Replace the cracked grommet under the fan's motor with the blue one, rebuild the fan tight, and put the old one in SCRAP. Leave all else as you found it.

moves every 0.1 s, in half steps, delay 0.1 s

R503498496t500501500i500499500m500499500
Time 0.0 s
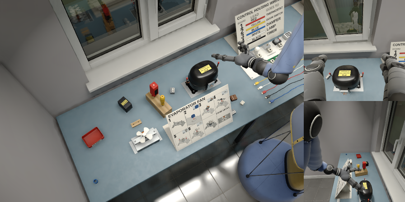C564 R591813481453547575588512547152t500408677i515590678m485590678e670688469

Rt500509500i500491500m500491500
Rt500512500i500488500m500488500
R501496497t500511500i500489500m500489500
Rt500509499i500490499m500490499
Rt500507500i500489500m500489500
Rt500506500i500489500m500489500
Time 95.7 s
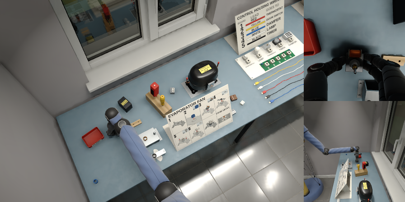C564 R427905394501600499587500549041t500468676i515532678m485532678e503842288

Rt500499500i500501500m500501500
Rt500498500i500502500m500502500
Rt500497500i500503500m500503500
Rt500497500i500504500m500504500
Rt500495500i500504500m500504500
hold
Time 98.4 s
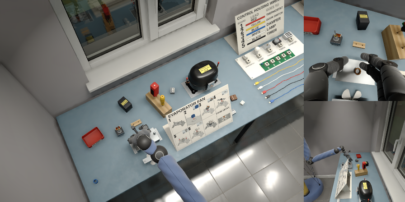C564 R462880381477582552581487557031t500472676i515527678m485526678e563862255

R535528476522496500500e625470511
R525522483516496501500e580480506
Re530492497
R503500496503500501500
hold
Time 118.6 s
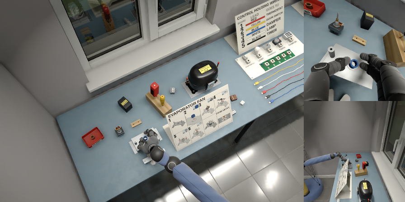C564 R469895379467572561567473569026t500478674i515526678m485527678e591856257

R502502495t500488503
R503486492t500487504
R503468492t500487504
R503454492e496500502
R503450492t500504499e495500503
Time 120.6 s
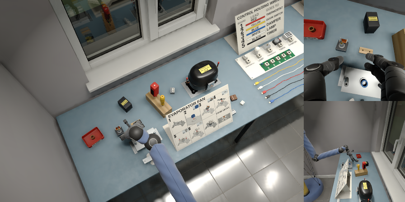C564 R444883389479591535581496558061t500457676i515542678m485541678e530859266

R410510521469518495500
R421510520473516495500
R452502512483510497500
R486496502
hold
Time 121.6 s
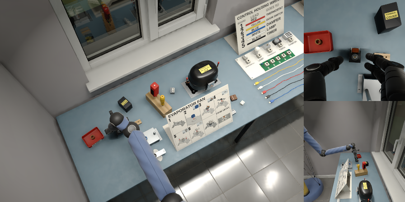C564 R428886393485597519587503549061t500457676i515542678m485541678e510850276

hold
hold
hold
R502496499
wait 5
R503494496
hold
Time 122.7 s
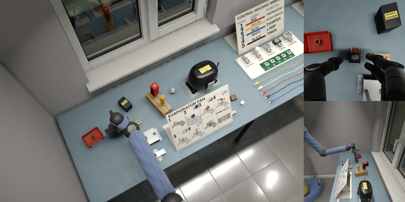C564 R428886393485597519587504549061t500457676i515542678m485541678e510850276

hold
hold
R499518503489500492500
R496540506479500484500
R495548507474500479500
R495546504478500482500
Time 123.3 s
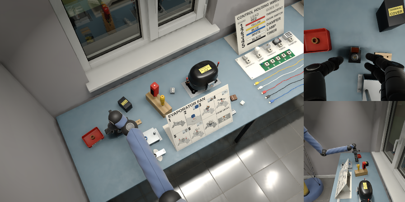C564 R428892394493599510587502549061t500457676i515542678m485541678e504845283

R499536503488500488500
R502530499
R503526496
R503526496501500502500
R503516496
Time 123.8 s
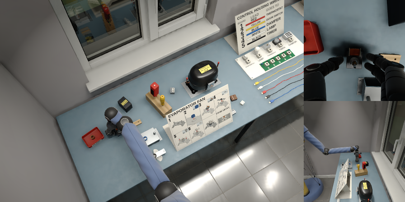C564 R427902394500600501588499548061t500457676i515542678m485541678e504842288

hold
hold
hold
Rt500508500i500492500m500492500
Rt500512500i500488500m500488500
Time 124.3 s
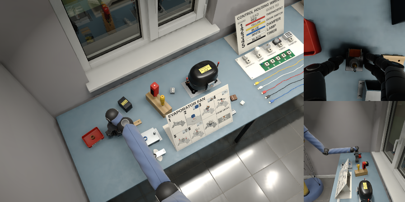C564 R427904394500600502588500548059t500458676i515541678m485540678e504843288

Rt500512500i500488500m500488500
Rt500503500i500498500m500498500
Rt500506498i500496499m500495499
Rt500517494i500488496m500488496
Rt500527490i500480494m500480494
Rm500480494
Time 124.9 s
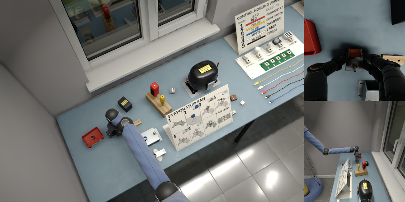C564 R427904394500600502588500548043t500467676i515533678m485533678e504843288

R504484498503500501500t500526491i500479494m500478494
R505464497506500504500
R525450492507500505500
R559444485507500505500
R586448481509500505500e528530457
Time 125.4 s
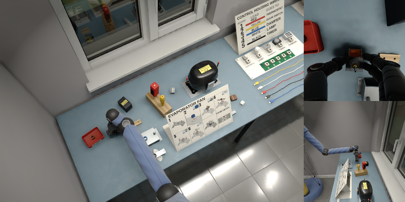C564 R429899394497600505587500548041t500468676i515532678m485532678e505845284

R598452477508500503500e528530453
R599458474506500504500e527530449
R598460468506502504500e524530444
R594462464508502503500e520526441
R594466459507500501500
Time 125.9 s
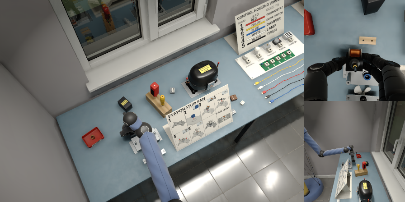C564 R455887387492599513588501548041t500468676i515532678m485532678e513856264

R587482449507500501500
R576508437508500503500
R554518443506500504500
R527510469
hold
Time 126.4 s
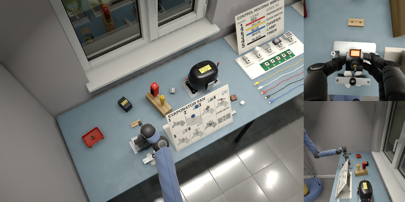C564 R473886374489597520588500548041t500468676i515532678m485532678e520862245

hold
hold
hold
hold
R503494496
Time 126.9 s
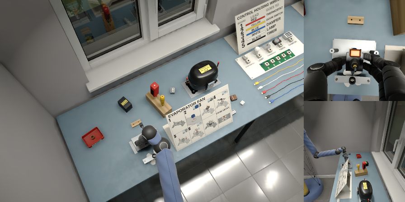C564 R473887374489598519588500548041t500468676i515532678m485532678e520862246

hold
hold
hold
hold
R494496510502500499500
R484498523504500500500
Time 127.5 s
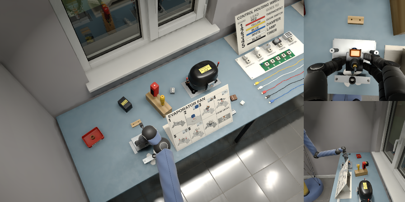C564 R473887375489597520588500548041t500468676i515532678m485532678e521862247

R481500529
R483498528503502501500
R488500517
R497506504
R501510497
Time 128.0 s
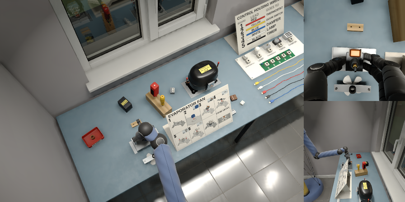C564 R469889381490597521588499547041t500468676i515532678m485532678e524861253

R503512496
R504514498
R504514498
R502506499
hold
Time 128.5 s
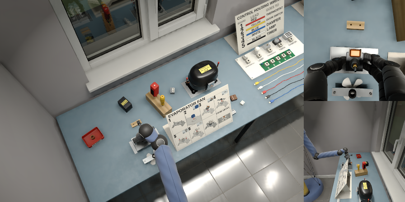C564 R469893381490597522588499547041t500468676i515532678m485532678e527862253

R501498497
hold
Rt500519494i500484496m500483495
Rt500507499i500494499m500494499
Rt500499500i500501500m500501500
Rt500498500i500502500m500502500
Rt500497500i500503500m500503500
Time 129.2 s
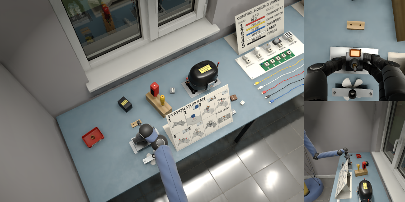C564 R469893381490597522588499547043t500467676i515533678m485533678e527862253

Rt500497500i500503500m500503500
hold
Rt500496500
hold
Rt500496500
R501494497t500495500
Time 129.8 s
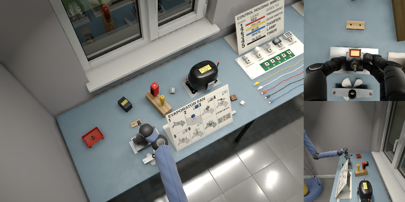C564 R469893381489597521588499547048t500465676i515537678m485537678e526862253

R499474498
R499450498t500495500
R501436497t500498500e466490512
R504440498t500501500e464490513
R501462497t500501501e477492511
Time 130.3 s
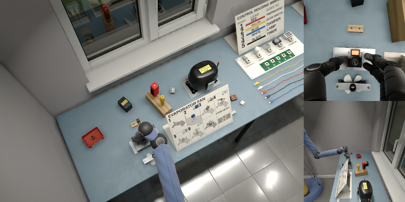C564 R469882381489597522588499547053t500461676i515537678m485537678e520860253

R504484498i500501500e494496512
Re501498511
hold
R503496492t500496500i500504500m500505500
R519498462497500499500t500487500i500513500m500513500
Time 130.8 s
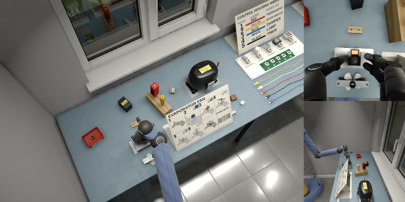C564 R469881381490597522588499547053t500461677i515537678m485537678e519860254

R536504427494500496500t500479500i500521500m500521500
R545516409492500497500t500474500i500526500m500526500e501512424
R549526408491500495500t500474500i500527500m500528500e505512422
R553536412491500495500t500474500i500522500m500527500e511510426
R551538422491498495500t500474500i500525500m500526500e517508434
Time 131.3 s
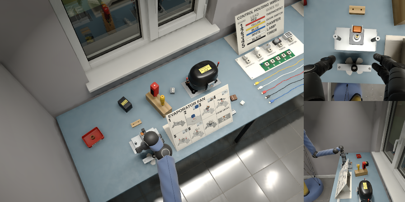C564 R480886360492598516588499547124t500426677i515572679m485573679e520863233

R534526450494498496500t500485500i500517500e512504461
R515508480t500494500i500512499
R503498496t500496499
Rt500497499
hold
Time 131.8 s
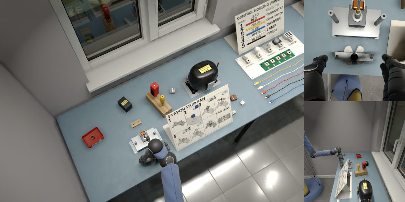C564 R484890353494599513588499548152t500408677i515590678m485591679e521864227

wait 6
R502498499
hold
hold
hold
R500520500488500494500
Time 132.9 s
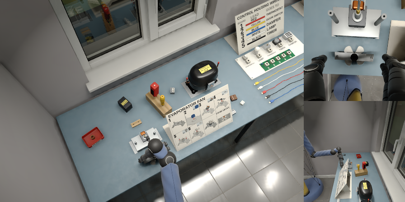C564 R484890353494599513588499548152t500408676i515590678m485591679e521864228

R499542503477500489500
R499548503480500490500
R500538500488500494500
R503532496
R503526496
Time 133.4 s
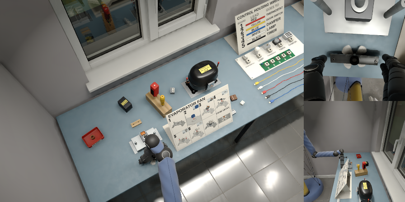C564 R484900354500600500588500548152t500408676i515590678m485591679e520863234

R503516496
hold
hold
Rt500505500i500495500m500496499
Ri500494500m500495499
Rt500505500
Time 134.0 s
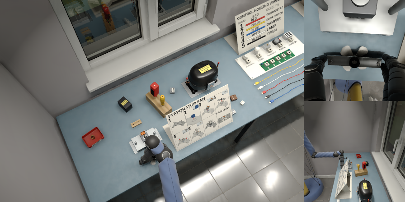C564 R484904354500600500588500548152t500411677i515588678m485588679e523864234

Rt500504500i500495500m500496500
Rt500504500i500499500m500496500
Rt500503501i500496501m500497501
Rt500510504i500491503m500492503
Rt500517505i500485504m500486504
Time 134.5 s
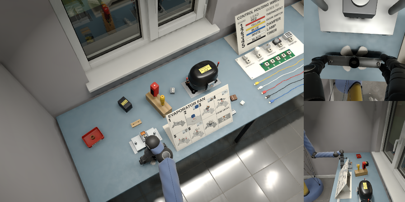C564 R484904354500600500588500548147t500414676i515584678m485584678e523864234

R501492497t500519505i500485504m500485504
R501480497t500520504i500484503m500485503e483496506
R501462502
R490438520504500503500
R480422541508500503500
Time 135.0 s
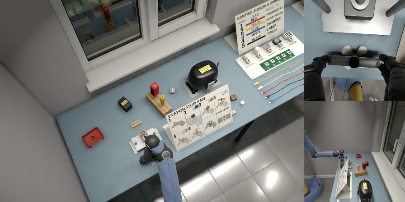C564 R484899354500600500588500548144t500415677i515582678m485582679e518862235

R470412557512500506500
R468410562512500507500e463484562
R462414569514500506500e463480567
R461426570512500506500t500518504i500486503m500487503
R467456560
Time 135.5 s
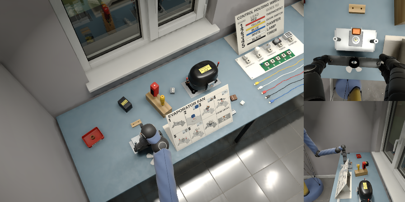C564 R474877371495599511588499548144t500415677i515582678m485582679e510858251

R475484545498500501500
R487498524t500517504m500488503
hold
hold
hold
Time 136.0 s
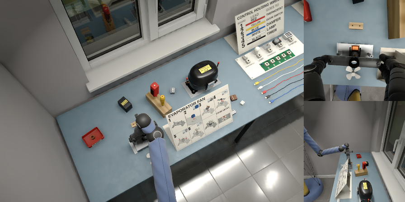C564 R470875379494599510588500548144t500415677i515582678m485582679e508856258

hold
hold
hold
hold
hold
R500508504496498497500
